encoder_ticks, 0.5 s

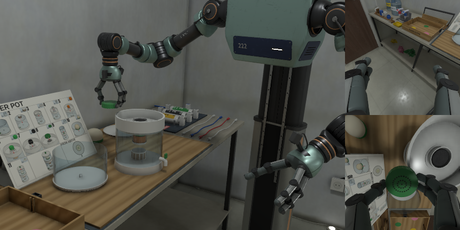R joints 7 53 103 56 -105 -99, 432 -458 266, -1 1 -100, -33 94 2, 60, tips 0 -41 145, 12 37 146, -12 36 147. L joints -4 34 101 64 -45 51, 565 294 232, 71 -44 -55, -54 -84 -2, 126, tips 0 75 145, 12 -74 147, -12 -74 147. Torso joints 839. Base. Camera 1259 621 597, -72 -65 -27, -68 73 5
2128,2651,3218,2684,852,926,60,0,-41,145,12,37,146,-12,36,147,1999,2430,3199,2779,1535,2631,126,0,75,145,12,-74,147,-12,-74,147,839,0,0,2048

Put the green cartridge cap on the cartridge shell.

2024,2672,3400,2706,855,522,45,0,-9,137,12,11,141,-12,9,140,1999,2430,3199,2779,1535,2631,126,0,75,145,12,-74,147,-12,-74,147,839,0,0,2048
